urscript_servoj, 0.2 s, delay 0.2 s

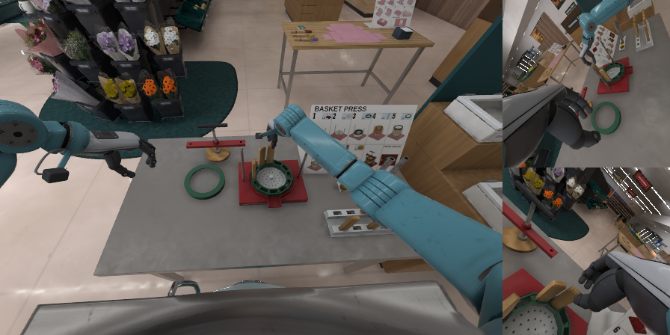R joints 50 12 -47 69 16 -66 39, 620 -112 183, 4 0 -100, 100 2 4, 21, tips 15 29 125, 24 65 126, 7 65 125. L joints 26 58 -15 121 74 -77 -7, 416 271 312, 0 0 -100, -70 71 0, 35, tips 15 -22 124, 24 -72 125, 7 -72 125. Torso joints 408. Base. Head -3 53. Camera 112 -4 696, 60 -3 -80, -5 -100 0
servoj([0.8803, 0.2063, -0.8117, 1.2066, 0.2752, -1.1542, 0.6775]) # right
rq_move(200) # right
set_thumb([0.015, 0.029, 0.125]) # right
set_index([0.024, 0.065, 0.126]) # right
set_middle([0.007, 0.065, 0.125]) # right
servoj([0.4624, 1.0183, -0.2704, 2.1165, 1.2900, -1.3356, -0.1239]) # left
rq_move(161) # left
set_thumb([0.015, -0.022, 0.124]) # left
set_index([0.024, -0.072, 0.125]) # left
set_middle([0.007, -0.072, 0.125]) # left
set_torso([0.408])
set_base([0.000, 0.000, 0.0000])
set_head([-0.0514, 0.9230])

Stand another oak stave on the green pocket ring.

servoj([0.7909, 0.4137, -0.8007, 1.5087, 0.4738, -1.1731, 0.4480]) # right
rq_move(165) # right
set_thumb([0.015, 0.021, 0.124]) # right
set_index([0.024, 0.073, 0.125]) # right
set_middle([0.007, 0.073, 0.125]) # right
set_thumb([0.015, -0.021, 0.124]) # left
set_middle([0.006, -0.072, 0.125]) # left
